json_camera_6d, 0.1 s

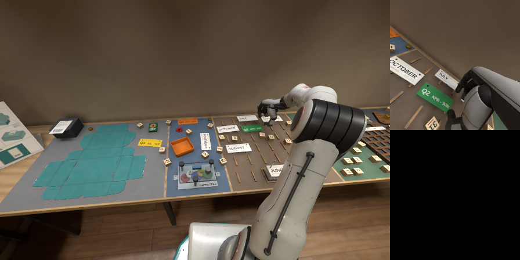R 426 -58 912, -1 72 70, -15 -69 71, 34, tips 22 28 162, 22 105 163, 9 62 105, -14 57 94, -30 56 84. Base. Camera 1433, 0 -72 -69
{"arm": {"position": [0.426, -0.058, 0.912], "rotation": [-0.989, 0.100, -0.112, -0.150, -0.691, 0.707], "gripper": 0.034, "thumb": [0.022, 0.028, 0.162], "index": [0.022, 0.105, 0.163], "middle": [0.009, 0.062, 0.105], "ring": [-0.014, 0.057, 0.094], "little": [-0.030, 0.056, 0.084]}, "base": [0.000, 0.000, 0.000]}

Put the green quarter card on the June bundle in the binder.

{"arm": {"position": [0.389, -0.049, 0.923], "rotation": [-0.989, 0.097, -0.108, -0.145, -0.687, 0.712], "gripper": 0.034, "thumb": [0.022, 0.027, 0.162], "index": [0.022, 0.104, 0.162], "middle": [0.009, 0.062, 0.105], "ring": [-0.014, 0.057, 0.094], "little": [-0.030, 0.056, 0.084]}, "base": [0.000, 0.000, 0.000]}
